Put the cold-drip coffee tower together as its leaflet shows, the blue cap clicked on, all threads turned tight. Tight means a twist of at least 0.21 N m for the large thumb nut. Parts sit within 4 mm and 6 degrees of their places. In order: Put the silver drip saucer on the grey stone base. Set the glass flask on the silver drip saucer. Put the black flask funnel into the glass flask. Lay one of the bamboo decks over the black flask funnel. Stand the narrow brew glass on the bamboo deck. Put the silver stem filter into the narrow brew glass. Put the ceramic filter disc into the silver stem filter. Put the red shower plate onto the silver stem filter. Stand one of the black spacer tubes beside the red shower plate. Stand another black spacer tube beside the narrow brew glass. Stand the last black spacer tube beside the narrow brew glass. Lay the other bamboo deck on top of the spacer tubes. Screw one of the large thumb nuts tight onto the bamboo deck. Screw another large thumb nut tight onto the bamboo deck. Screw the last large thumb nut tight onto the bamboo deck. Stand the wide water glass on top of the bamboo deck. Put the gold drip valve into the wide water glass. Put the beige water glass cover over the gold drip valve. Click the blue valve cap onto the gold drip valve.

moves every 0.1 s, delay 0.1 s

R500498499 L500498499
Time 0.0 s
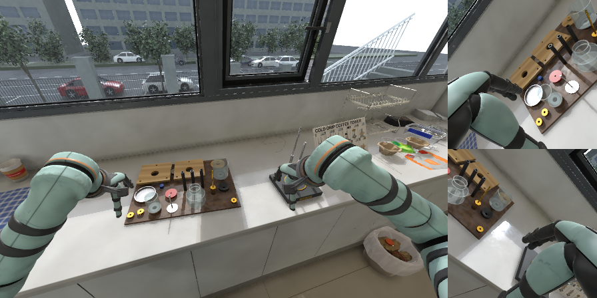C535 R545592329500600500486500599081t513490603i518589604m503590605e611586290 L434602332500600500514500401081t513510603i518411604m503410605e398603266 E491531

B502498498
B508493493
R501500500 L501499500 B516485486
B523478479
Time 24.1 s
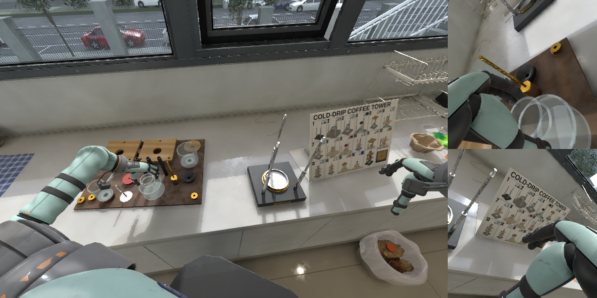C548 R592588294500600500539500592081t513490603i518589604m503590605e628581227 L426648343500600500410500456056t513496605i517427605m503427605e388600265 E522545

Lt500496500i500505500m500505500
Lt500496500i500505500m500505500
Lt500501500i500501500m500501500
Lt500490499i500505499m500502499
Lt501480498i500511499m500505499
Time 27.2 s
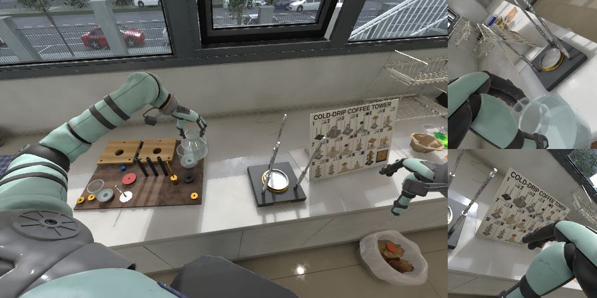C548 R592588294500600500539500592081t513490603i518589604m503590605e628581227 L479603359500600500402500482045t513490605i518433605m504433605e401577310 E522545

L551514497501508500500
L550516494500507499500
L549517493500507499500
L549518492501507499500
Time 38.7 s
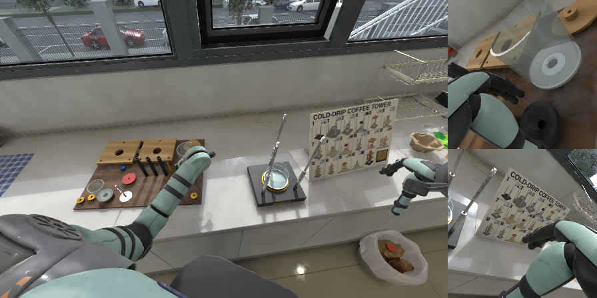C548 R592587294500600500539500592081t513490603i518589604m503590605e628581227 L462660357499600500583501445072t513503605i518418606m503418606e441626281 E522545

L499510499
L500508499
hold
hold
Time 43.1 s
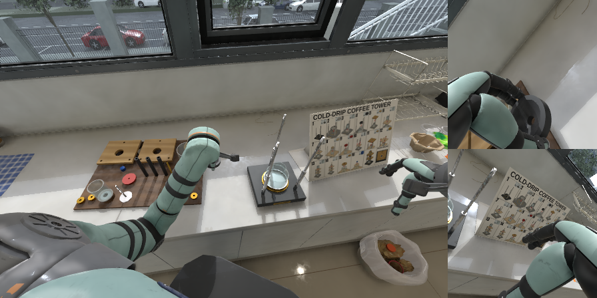C548 R592588294500600500539500592081t513490603i518589604m503590605e628581227 L494620344499600500501500400051t513493605i518430605m503429605e450625286 E522545

L520493498500519499500t503475496e494492516
L520493499500519499500e493491518
L520494499500518499500e496491517
L520495499499518499500e498491515
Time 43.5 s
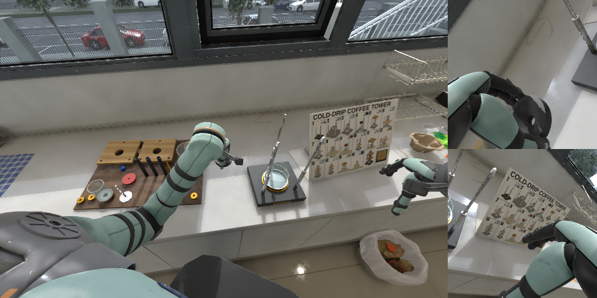C548 R592587294500600500539500592081t513490603i518589604m503590605e628581227 L503617343500600501473500404051t514493605i518430605m503430605e448621293 E522545

L520495500500518500500e498490515
L521496500500518500500
L521497501500518499500
L521497502500518499500t500476496
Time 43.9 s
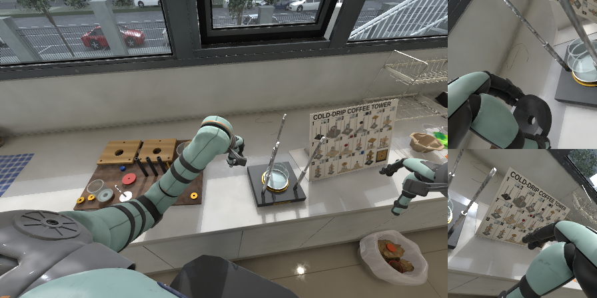C548 R592587294500600500539500592081t513490603i518589604m503590605e628581227 L513616343499600500447500415051t514493605i518429605m503429605e448617299 E522545

L520497502500518499500
L520498502500518499500
L520498503500518499500
L521499503500518499500
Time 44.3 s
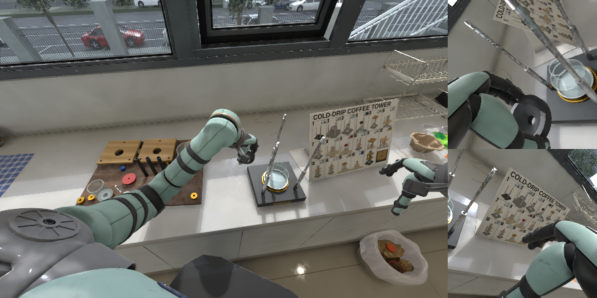C548 R592588294500600500539500592081t513490603i518589604m503590605e628581227 L523615343500600500426500433051t514493605i518429605m503429605e450613304 E522545

L521499503500518499500
L521499503500518500500
L520499503500518500500
L520498503500518499500
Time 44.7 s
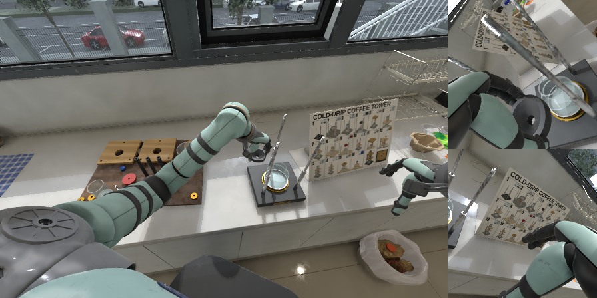C548 R592587294500600500539500592081t513490603i518589604m503590605e628581227 L532615345499600500410499456051t514493605i518429605m503429605e455609309 E522545

L521498503500518499500e519491506
L521499503500518499500
L521499503500518499500
L520498503501517500500
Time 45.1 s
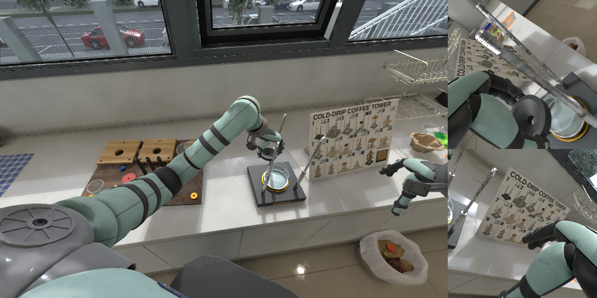C548 R592587294500600500539500592081t513490603i518589604m503590605e628581227 L542616346500600500401500484051t514493605i518429605m503429605e463604312 E522545

L520498502501517500500
L520499502500518499500
L518499502500516499500e517478510
L514498502501513500500e511477511
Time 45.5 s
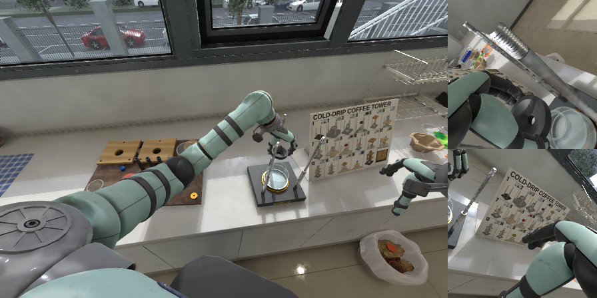C548 R591587294500600500539500592081t513490603i518589604m503590605e628581227 L552616347500600499401500511051t514493605i518429605m503429605e472597315 E522545

L507498501501507500500e507486506
hold
L498498499500500499500
L498498499
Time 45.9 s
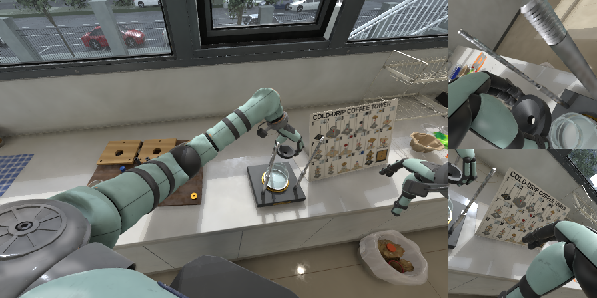C548 R591588294500600500539500592081t513490603i518589604m503590605e628581227 L556616348499600500403499523051t514493605i518429605m503429605e475591318 E522545

Re502498500 Lt499476496i499514498m502509498
R499504500e512476492 L499504500e499502504
R499513500e519460485 L499513500e495508508
R499520500e516464486 L499521500e494515509
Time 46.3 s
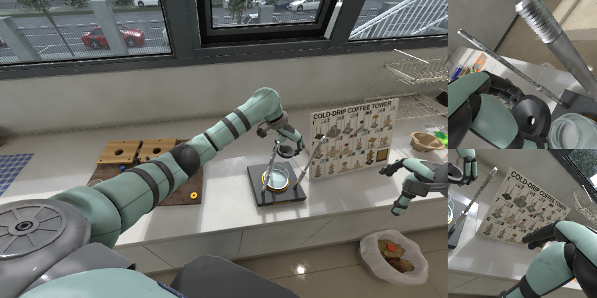C548 R591588294500600500539500592081t513490603i518589604m503590605e630575225 L556616348500600500403500523051t512493604i518429605m504429605e474591318 E522545

R499524500500500501500e510478491 L498525500499500500500e495519509
R499521500e506489495 L498521500t502476497i499514499m500509499e495519509
R499517499e504495497 L498517500e495518510
R498513498e503497499 L499514499e494515511
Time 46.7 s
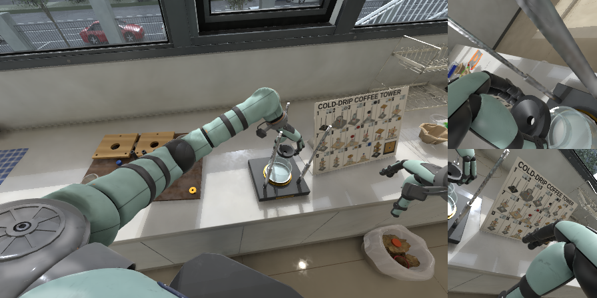C549 R590589291500600499539501592081t513490603i518589604m503590605e634556217 L554618345500600499403500523051t511493604i518430605m504429605e470589319 E522545

R498507498e502496500 L499507498t503476496e494510512
R499500498e501495499 L498499498501500500500e496502508
Re500497500 Le499497503
hold
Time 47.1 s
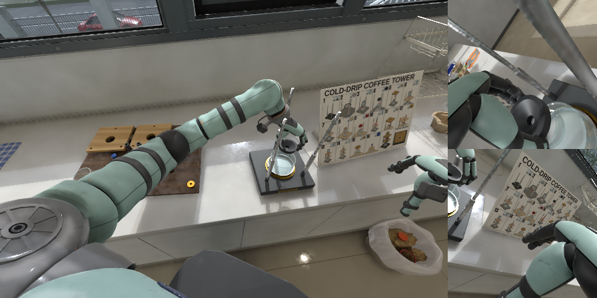C551 R588585287500600499539501592081t513490603i518589604m503590605e633545213 L553614341500600500403500523051t512492605i518429605m504429605e466586320 E522545

hold
hold
L499503500
R498499500 L498507500501500499500
